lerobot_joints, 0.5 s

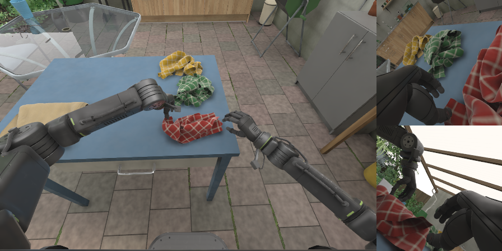R joints 6 49 -31 106 -6 17 49, 504 -143 865, 60 60 -53, 37 38 85, 27, tips 12 20 105, 18 59 105, 3 59 105, -11 59 102, -23 61 92. L joints 62 33 -72 101 38 -72 54, 566 74 858, 0 0 -100, -98 21 0, 27, tips 12 -19 104, 17 -58 105, 3 -59 105, -10 -59 102, -23 -61 92. Torso joints 678. Base. Head 0 52. Camera 128 -1 1341, 61 0 -79, 0 -100 0
{"right_j1.pos": 5.6, "right_j2.pos": 48.7, "right_j3.pos": -30.6, "right_j4.pos": 106.4, "right_j5.pos": -5.6, "right_j6.pos": 16.6, "right_j7.pos": 49.4, "right_grip.pos": 33, "right_thumb_x.pos": 12.3, "right_thumb_y.pos": 19.5, "right_thumb_z.pos": 104.5, "right_index_x.pos": 17.6, "right_index_y.pos": 58.8, "right_index_z.pos": 105.1, "right_middle_x.pos": 3.4, "right_middle_y.pos": 58.8, "right_middle_z.pos": 105.4, "right_ring_x.pos": -10.7, "right_ring_y.pos": 59.5, "right_ring_z.pos": 102.2, "right_little_x.pos": -23.4, "right_little_y.pos": 61.2, "right_little_z.pos": 91.5, "left_j1.pos": 61.6, "left_j2.pos": 32.9, "left_j3.pos": -71.8, "left_j4.pos": 100.6, "left_j5.pos": 37.7, "left_j6.pos": -72.5, "left_j7.pos": 53.6, "left_grip.pos": 33, "left_thumb_x.pos": 12.4, "left_thumb_y.pos": -19.4, "left_thumb_z.pos": 104.1, "left_index_x.pos": 17.4, "left_index_y.pos": -58.5, "left_index_z.pos": 105.1, "left_middle_x.pos": 3.3, "left_middle_y.pos": -59.0, "left_middle_z.pos": 105.0, "left_ring_x.pos": -10.4, "left_ring_y.pos": -59.5, "left_ring_z.pos": 102.0, "left_little_x.pos": -23.2, "left_little_y.pos": -60.8, "left_little_z.pos": 91.9, "t1.pos": 678.5, "forward.pos": 0.0, "left.pos": 0.0, "turn_left.pos": 0.0, "pan.pos": 0.0, "tilt.pos": 52.0}

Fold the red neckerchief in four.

{"right_j1.pos": 12.8, "right_j2.pos": 43.9, "right_j3.pos": -36.3, "right_j4.pos": 101.5, "right_j5.pos": -7.2, "right_j6.pos": 14.7, "right_j7.pos": 49.8, "right_grip.pos": 34, "right_thumb_x.pos": 12.6, "right_thumb_y.pos": 19.1, "right_thumb_z.pos": 104.4, "right_index_x.pos": 17.5, "right_index_y.pos": 59.0, "right_index_z.pos": 105.1, "right_middle_x.pos": 3.4, "right_middle_y.pos": 59.2, "right_middle_z.pos": 105.6, "right_ring_x.pos": -10.7, "right_ring_y.pos": 59.4, "right_ring_z.pos": 102.2, "right_little_x.pos": -23.3, "right_little_y.pos": 61.7, "right_little_z.pos": 91.5, "left_j1.pos": 60.1, "left_j2.pos": 32.8, "left_j3.pos": -74.9, "left_j4.pos": 98.3, "left_j5.pos": 35.4, "left_j6.pos": -68.3, "left_j7.pos": 55.1, "left_grip.pos": 33, "left_thumb_x.pos": 12.7, "left_thumb_y.pos": -19.1, "left_thumb_z.pos": 103.9, "left_index_x.pos": 17.4, "left_index_y.pos": -58.7, "left_index_z.pos": 105.1, "left_middle_x.pos": 3.4, "left_middle_y.pos": -58.7, "left_middle_z.pos": 105.1, "left_ring_x.pos": -10.5, "left_ring_y.pos": -59.8, "left_ring_z.pos": 102.1, "left_little_x.pos": -23.2, "left_little_y.pos": -60.9, "left_little_z.pos": 91.9, "t1.pos": 678.4, "forward.pos": 0.0, "left.pos": 0.2, "turn_left.pos": 0.0, "pan.pos": 0.0, "tilt.pos": 52.1}
